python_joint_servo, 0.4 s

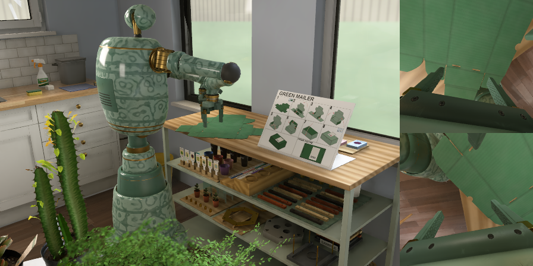R joints 81 65 -106 132 90 -88 3, 315 -264 90, 0 0 -100, 100 8 0, 110. L joints 74 -8 -91 76 102 -105 62, 391 -115 91, -1 0 -100, -83 -56 0, 100. Torso joints 361. Base. Camera -993 -1754 677, 60 74 -31, 77 -64 -4
right.servo_j([1.408, 1.139, -1.843, 2.309, 1.577, -1.528, 0.047])
right.gripper.move(0.110)
left.servo_j([1.287, -0.142, -1.588, 1.325, 1.774, -1.834, 1.086])
left.gripper.move(0.100)
torso.move(0.361)
base.move(0.000, 0.000, 0.000)

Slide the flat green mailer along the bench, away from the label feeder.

right.servo_j([1.407, 1.138, -1.843, 2.308, 1.576, -1.527, 0.047])
right.gripper.move(0.076)
left.servo_j([1.231, -0.158, -1.602, 1.256, 1.701, -1.781, 1.021])
